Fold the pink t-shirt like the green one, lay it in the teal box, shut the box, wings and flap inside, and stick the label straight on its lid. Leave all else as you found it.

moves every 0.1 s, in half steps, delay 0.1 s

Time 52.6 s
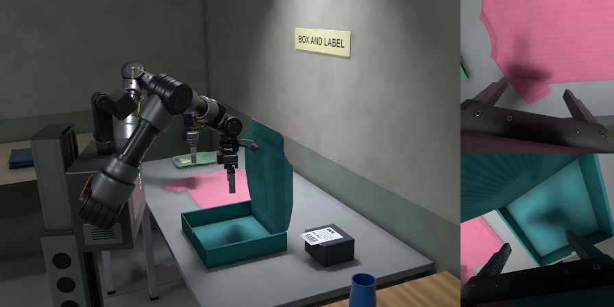C517 R495654638500600500507500400110e456561586 L453664750501600500506500400110e394572760

hold
R500498500 L500498500
R500492500e500494500 L500492500e500494500
R500486500e500486500 L500484500e500486500
R500478500e500476500 L498478499e500476500
R498472499e500470500 L498472499e500470500
R498464499e500462500 L500464500e502462501
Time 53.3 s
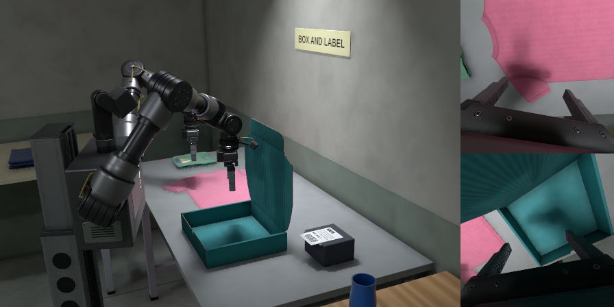C517 R495652639500600500507500400110e456559586 L453661750501600500506500400110e394569759

R500456500e501458498 L500456500e500458500
R500450500e498454499 L500450500e498452499
R500444500e496452499 L498444499e495450496
R500446497e496452499 L498446499e497450497
R500450497e498452499 L500450500e498452499
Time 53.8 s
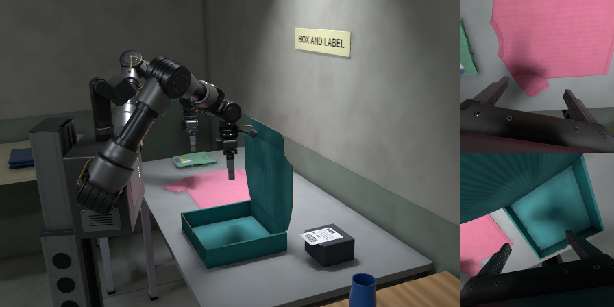C517 R495642639500600500507500400110e455548586 L453652750501600500506500400110e394559759

R498456499e500456500 L500456500e502456501
R502456501e500456500 L502456501e502456501
R500456500e500456500 L500456500e500456500
R500454500e500456500 L500454500e500454500
R498456499e500454500 L500456497e500454500
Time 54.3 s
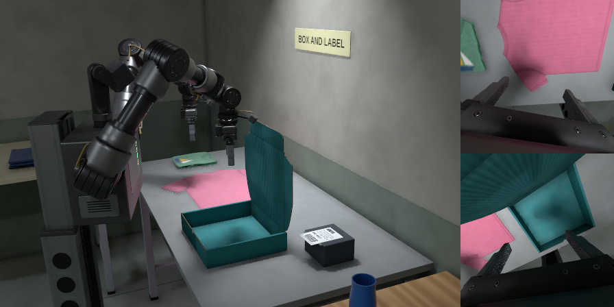C517 R495629639500600500507500400110e455537586 L453638750500600500506500400110e394547759

R500454500e500454500 L501454498e500454500
R500456500e500456500 L500456500e502456501
R500454500e500456500 L500454500e500456500
R500456500e500456500 L500454500e500456500
R498456499e500456500 L500454500e500456500
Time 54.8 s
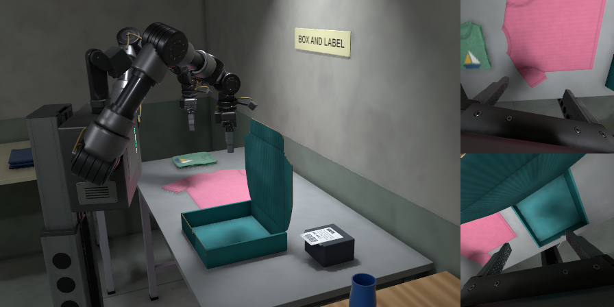C517 R495618639500600500507500400110e455525586 L453628750501600500506500400110e394536759

R498458499e500456500 L498458499e500456500
R500456500e500456500 L498458499e500456500
R501456498e500456500 L500458500e500456500
R500458500e500458500 L500458500e502458501
R500458500e500456500 L500456500e502456501
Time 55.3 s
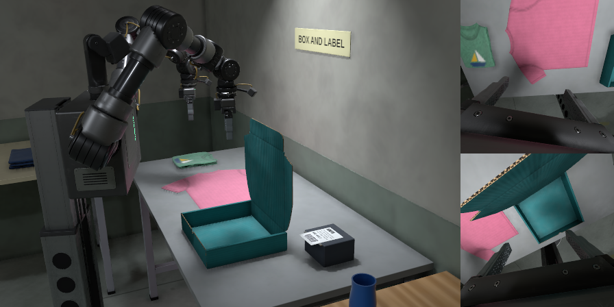C517 R495607639500600500507500400110e455514586 L453617750501600500506500400110e394525759

R500454500e500454500 L500454500e500454500
R498454499e500454500 L500454500e500454500
R498452499e498454499 L498452499e500454500
R500456500e500456500 L498454499e500456500
R500454500e500456500 L500454500e500456500
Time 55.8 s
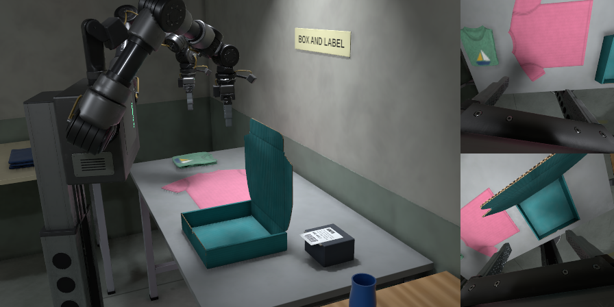C517 R495595638500600500507500400110e455503586 L453605750500600500506500400110e394514759

R500458500e501458498 L501458498e502458501
R500456500e500456500 L501458498e500456500
R501456498e500456500 L500456500e500456500
R500456497e500456500 L500454500e500456500
R498456499e500456500 L498456499e500456500
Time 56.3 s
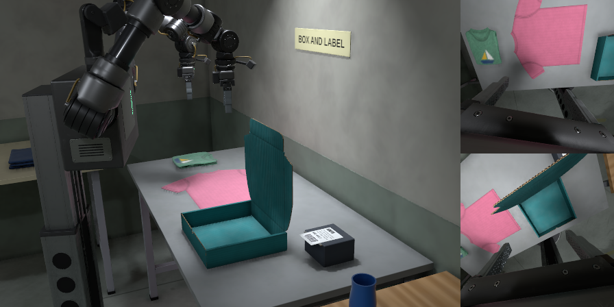C517 R495584639500600500507500400110e455492586 L453594750501600500506500400110e394503759

R500456500e500456500 L498456499e500456500
R500456500e500456500 L500456500e500456500
R500458500e500456500 L500456500e500456500
R500456500e500456500 L500456500e500456500
R500456500e500456500 L500458500e502456501
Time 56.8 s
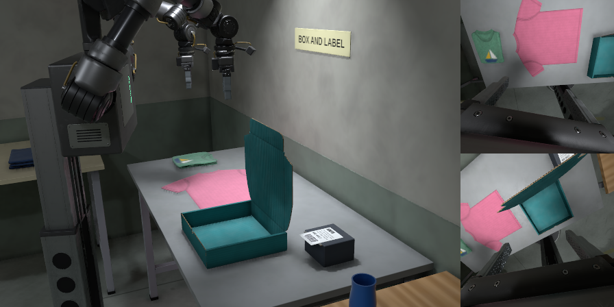C517 R495573639500600500507500400110e455481586 L453583750501600500506500400110e394492759

R498458499e501456498 L500458500e502456501
R498462499e503456500 L498460499e503458503
R500466500e504460501 L498466499e503462505
R500474500e504468501 L500474500e503470505
R500482500e503480500 L500482500e502480501
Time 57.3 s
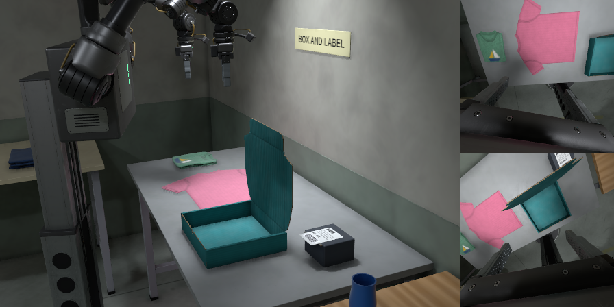C517 R495563638500600500507500400110e456470586 L453573750501600500506500400110e394481759

R500490500e500490500 L501488498e500488500
hold
R501496498
hold
hold
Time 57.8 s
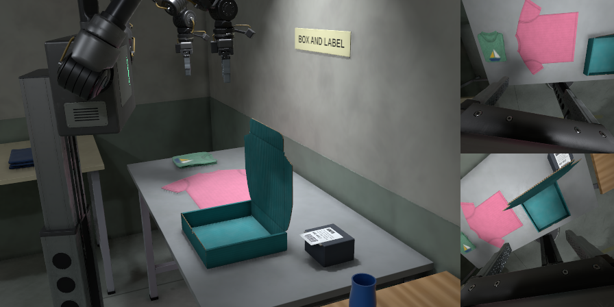C517 R495561639500600500507500400110e456468586 L453570750501600500506500400110e394478760

hold
B500500501
B500500505
B500500511
B500500519
B500500525
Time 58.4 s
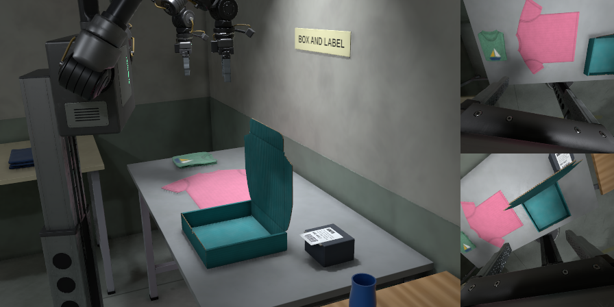C517 R495561640500600500508500400110e457467587 L452570751500600500508500400110e392478760

L496500502 B500500531
R497500503 L496500502 B500500537
B500500542
B500500548
B500500553
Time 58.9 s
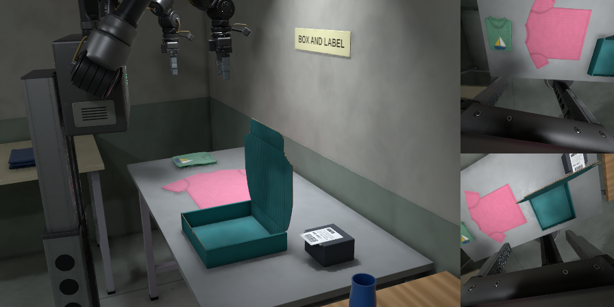C517 R492561654500600500520500402110e460468597 L435570759500600500520500402110e375478760

L497500500 B500500558
B500500563
B500500567
B500500570
B500500574
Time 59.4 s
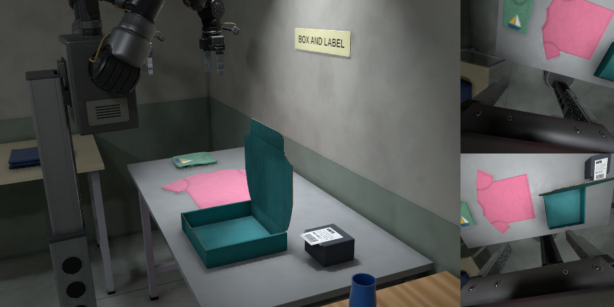C517 R482561678500600500542500409110e465468615 L403571767500600500541500409110e345478755

R498498499 L498498499 B500500576
B500500580
B500500582
B500500583
B500500585
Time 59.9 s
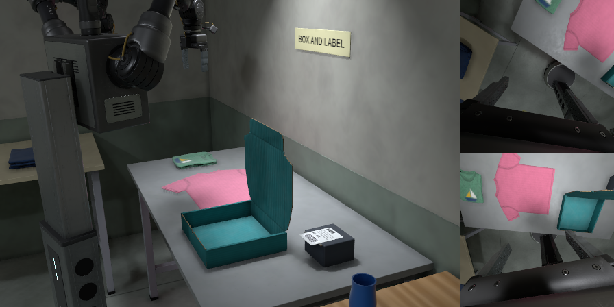C517 R462561705500600500566500425110e463468639 L361570767500600500566500425110e308478739

B500500585
B500500584
B500500585
R501500498 B500500585
B500500582
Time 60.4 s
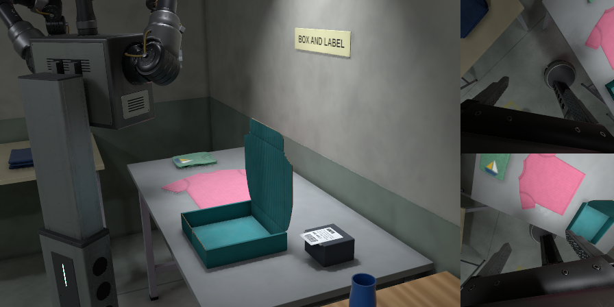C517 R432561726500600500587500450110e454468664 L316570753500600500586500450110e275478709

B500500580
B500500579
B500500577
B500500574
B500500568
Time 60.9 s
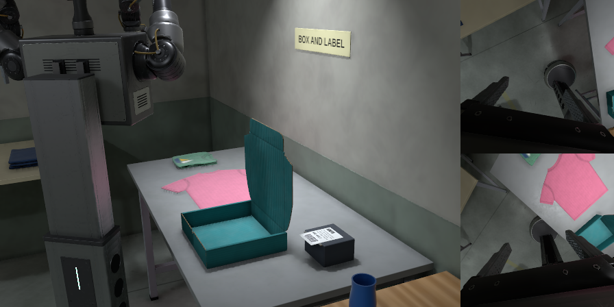C517 R399561737500600500598500478110e439468684 L280570727500600501598500478110e255478673

B500500565
B500500562
B500500557
L502498501 B500500551
B500500546
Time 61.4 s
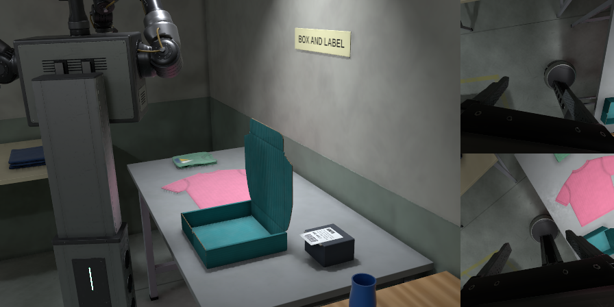C517 R372561737500600500600500502110e423468696 L258570700500600501600500502110e246478641

R503500500 B500500540
B500500534
B500500528
L503500503 B500500522
B500500516
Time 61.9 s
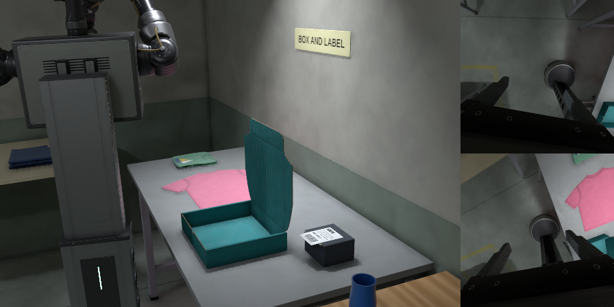C517 R355561734500600500599500517110e412468701 L249570681500600501599500516110e245478622

R504500501 L503500503 B500500510
B501500504
B508500501
B519500499
B532500499
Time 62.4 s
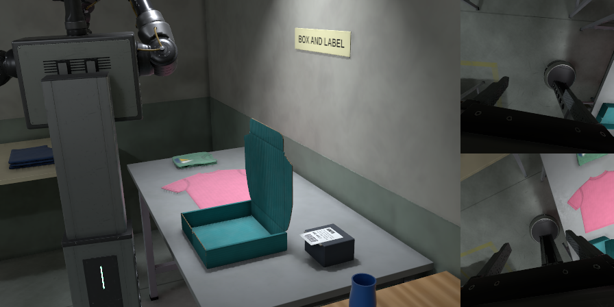C517 R352560734500600500598500520110e409467703 L247570677500600501598500520110e245478619

B544500499
B554500500
B559500500
B562500500
B563500500
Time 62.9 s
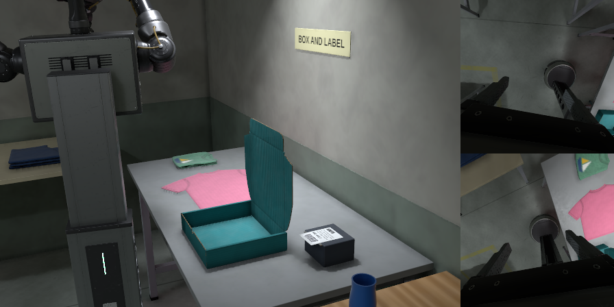C517 R347561755500600500598500520110e404467727 L243570699500600501598500520110e240478643

B560500500
B555500500
B546500500
R500498497 B536500500
B523500500
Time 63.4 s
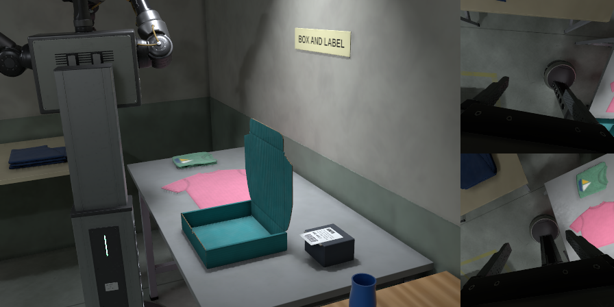C517 R341561790500600500598500520110e398467757 L236571733500600500598500520110e234478673

B510500500
B503500497
B501500491
B503500484
B504500477
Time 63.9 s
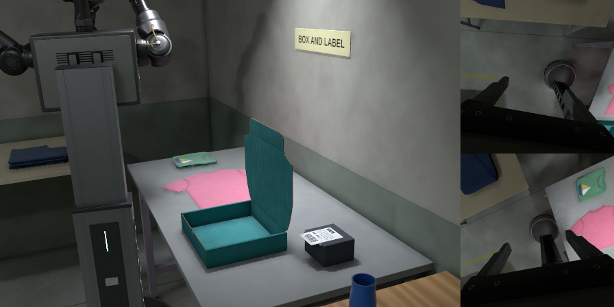C517 R340560795500600500598500519110e398467763 L235570739500600501598500519110e233478680

B506500470
B508500463
R504500501 L503498503 B509500457
B509500451
B511499445
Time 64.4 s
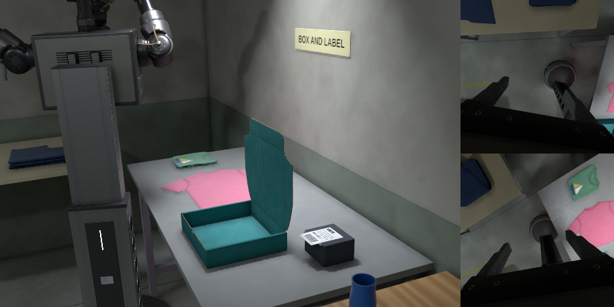C517 R353561802500600500600500507110e406467763 L242571760500600500600500507110e233478700

B512499441
B513499437
R502502504 L502502507 B514499433
B515499427
B515499424
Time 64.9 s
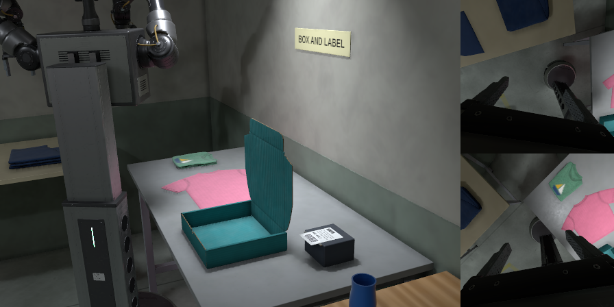C517 R380561809500600500599500484110e423467759 L262570793500600500599500484110e240478738

R505498497 B516499420
B517499419
B517499417
B517499416
B518498415
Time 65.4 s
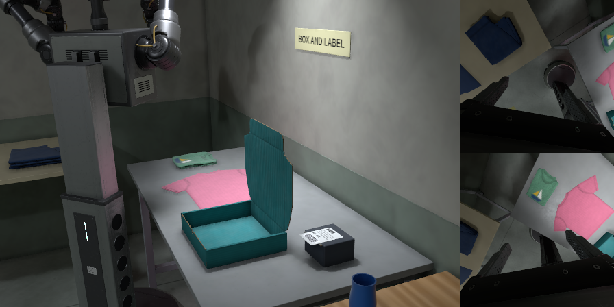C517 R416561809500600500590500456110e442467748 L299570829500600500589500455110e261478783

B518498415
B517498415
B517499418
B517498419
B516499421
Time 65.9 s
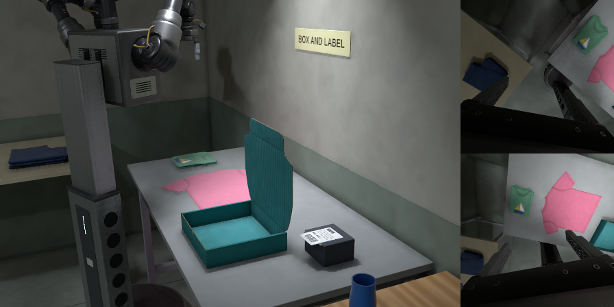C517 R450561799500600500573500432110e458467732 L343571852500600500573500432110e297478822

B515499425
B515499429
B514499430
B513499435
R498500499 B512499439
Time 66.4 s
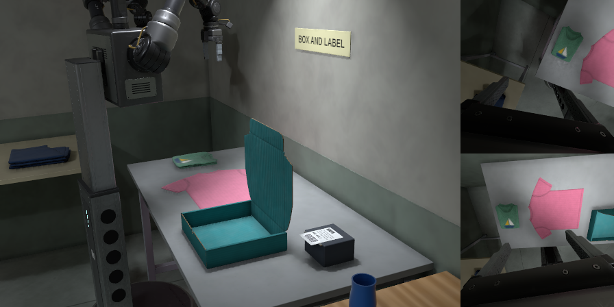C517 R478561780500600500551500414110e467467713 L391570861500600500550500414110e338478845

B511499446
B510499452
L494498500 B509499457
R497498500 B507499464
B506499469
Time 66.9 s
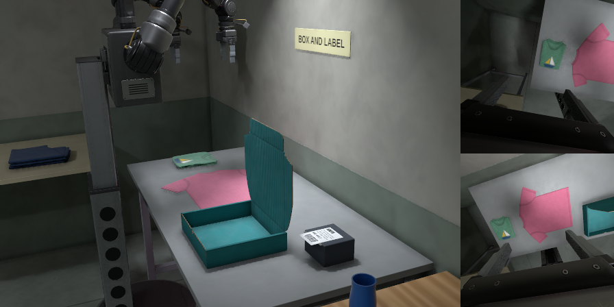C517 R496561760500600500530500405110e471467699 L429570858500600500530500405110e370478854

R497498500 B505499476
B504499483
R497500503 L497500500 B502499491
R497500503
hold
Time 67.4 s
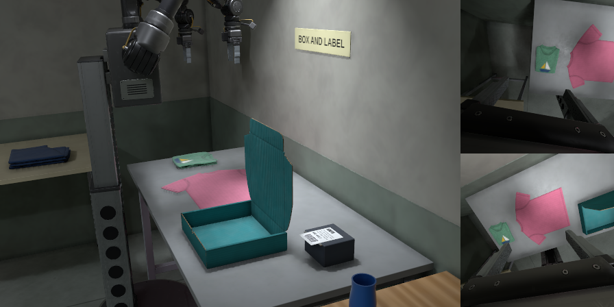C517 R502561752500600500522500403110e471467694 L443570855500600500522500402110e383478856

hold
L498500499
hold
hold
hold
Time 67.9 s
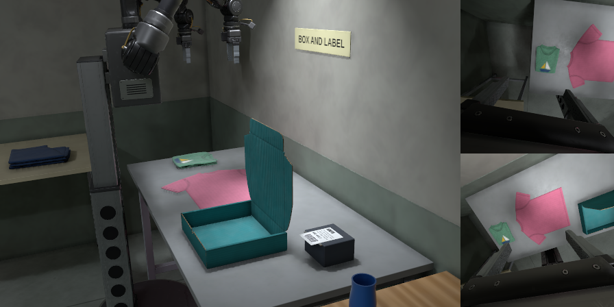C517 R501561752500600500522500403110e471467694 L442570856501600500522500402110e383478856

hold
hold
B500500500
R502504501500502500500
R503514508503504500500
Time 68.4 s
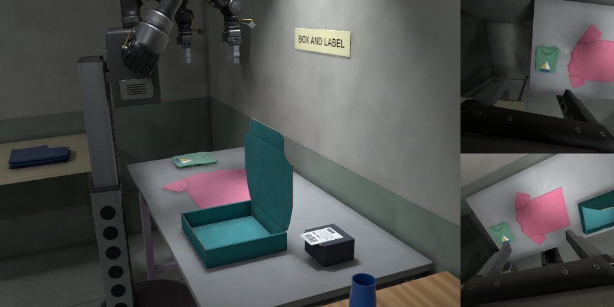C517 R501561752500600500522500402110e471467694 L442570856501600500522500402110e383478856

R505526518507508498500
R506538527508512497500
R508550533511518496500e540534511
R508560542514522496500e552546511
R506570551520526496500e558556513
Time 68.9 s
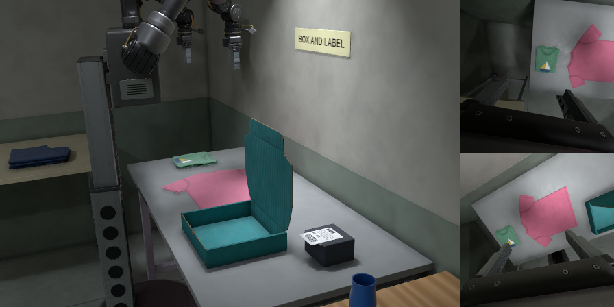C517 R502567756502600504516504401110e476472696 L442570855501600500522500402110e383478856

R504578556522530496500e558564516
R501582559524534497500e561574516
R497584564527540497500e564586518
R493582566530544499500e562594517
R487582566534548501500e559604517
